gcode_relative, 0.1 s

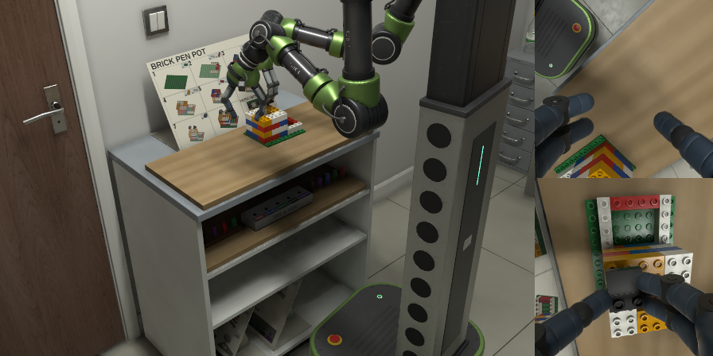R 557 -18 145, -16 3 -99, -98 13 17, 22, tips 0 -18 143, 12 18 146, -12 23 147. L 416 219 206, 0 0 -100, 82 57 0, 49, tips 0 34 145, 12 -32 146, -12 -32 146. Base. Camera -683 1331 930, 58 -63 -51, -75 -66 -3

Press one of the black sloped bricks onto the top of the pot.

T1 G91 G1 X-0.2 Y0.0 Z-3.5 A0.0 B0.0 C0.0 S6.7
T1 M100 (middle) 0.0 -0.9 -1.4
T2 G91 G1 X0.0 Y0.0 Z0.0 A0.0 B0.0 C0.0 S48.6
